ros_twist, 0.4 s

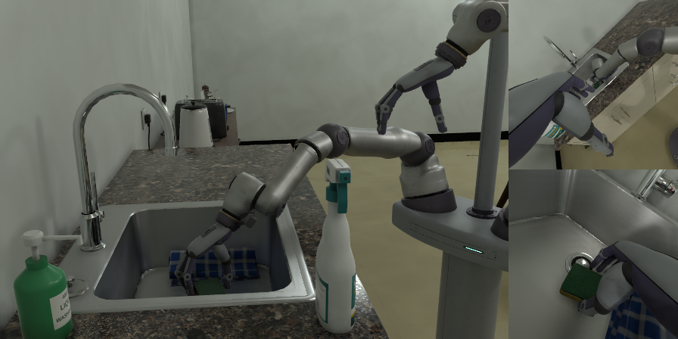R 800 -200 776, 6 16 -98, 95 -32 1, 74, tips 16 6 137, 27 96 138, 5 97 138, -16 97 134. L 439 85 1158, 0 0 -100, -72 69 0, 106, tips 17 12 136, 28 -115 137, 6 -116 138, -18 -116 134. Camera 1336 766 1387, -55 -78 -28, -81 58 -3

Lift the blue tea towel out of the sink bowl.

right_twist: {linear: {x: -0.061, y: -0.066, z: 0.073}, angular: {x: -0.14, y: 0.07, z: -0.22}}
right_gripper: {position: 0.074}
right_thumb: {thumb_x: 0.000, thumb_y: 0.000, thumb_z: 0.000}
right_index: {index_x: 0.000, index_y: 0.000, index_z: 0.000}
right_middle: {middle_x: 0.000, middle_y: 0.000, middle_z: 0.000}
right_ring: {ring_x: 0.000, ring_y: 0.000, ring_z: 0.000}
left_twist: {linear: {x: 0.000, y: 0.000, z: 0.000}, angular: {x: 0.00, y: 0.00, z: 0.00}}
left_gripper: {position: 0.106}
left_thumb: {thumb_x: 0.000, thumb_y: 0.000, thumb_z: 0.000}
left_index: {index_x: 0.000, index_y: 0.000, index_z: 0.000}
left_middle: {middle_x: 0.000, middle_y: 0.000, middle_z: 0.000}
left_ring: {ring_x: 0.000, ring_y: 0.000, ring_z: 0.000}
